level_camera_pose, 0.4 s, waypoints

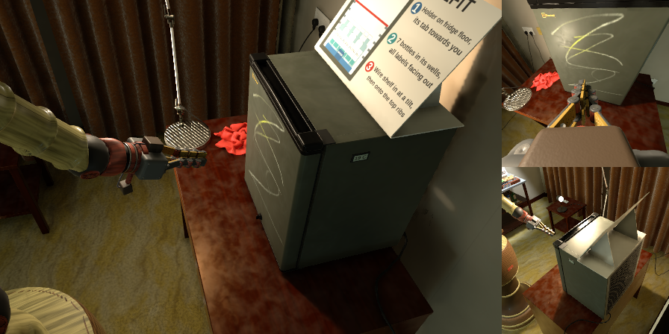R -96 653 701, 69 49 53, 60 1 -80, 0. Base. Camera 1780, 3 69 72, 100 -5 0
R476663425569549553560501420000 B500500500

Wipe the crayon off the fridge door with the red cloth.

R476663425569549552560501420000 B492583466
